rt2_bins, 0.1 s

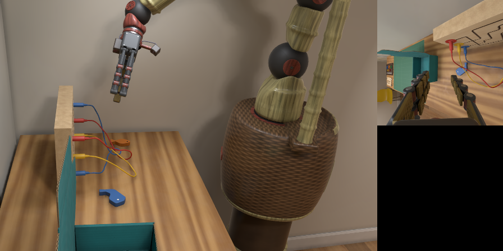R 544 213 310, 3 70 -71, 24 -70 -68, 50. Camera 302 1241 734, 2 -90 -44, -99 -8 10

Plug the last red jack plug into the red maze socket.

1 128 128 128 128 128 128 159
